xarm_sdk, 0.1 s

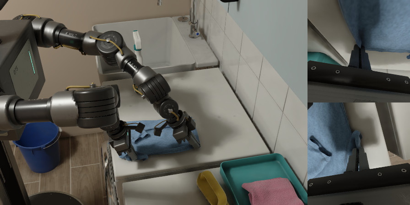R 495 -111 21, 34 8 -94, 9 -99 -5, 4. L 721 -53 19, 53 -2 -85, 10 99 4, 3. Base. Camera 613 -1078 995, -3 80 -61, 100 2 -3
right.set_servo_cartesian([495.1, -111.4, 21.5, -176.8, -20.3, 4.1])
right.set_gripper_position(33)
left.set_servo_cartesian([721.3, -53.4, 18.6, 177.4, 31.9, 173.1])
left.set_gripper_position(19)
base.move(0.0, 0.0, 0.0)

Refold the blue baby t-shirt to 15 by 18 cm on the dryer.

right.set_servo_cartesian([495.7, -109.5, 24.3, -176.9, -20.2, 4.1])
right.set_gripper_position(47)
left.set_servo_cartesian([721.7, -52.4, 20.4, 178.0, 31.9, 173.9])
left.set_gripper_position(0)
